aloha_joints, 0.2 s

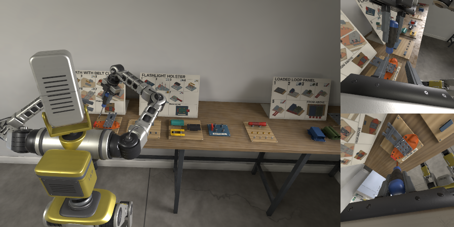R joints 97 22 -73 82 -72 90 97, 464 0 217, -6 42 -91, -55 -77 -32, 29. L joints 53 53 -37 126 -87 60 -16, 409 73 204, 30 -81 -50, -95 -28 -12, 46. Torso joints 382. Base. Camera -571 -389 916, 80 0 -60, 3 -100 4
[0.925, 0.933, -0.646, 2.208, -1.527, 1.043, -0.278, 0.41, 1.686, 0.381, -1.275, 1.433, -1.255, 1.565, 1.699, 0.26, 0.382, 0.000, 0.000, 0.000]

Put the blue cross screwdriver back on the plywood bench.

[0.942, 0.929, -0.643, 2.220, -1.528, 1.050, -0.256, 0.41, 1.619, 0.454, -1.219, 1.514, -1.239, 1.513, 1.517, 0.18, 0.382, 0.000, 0.000, 0.000]
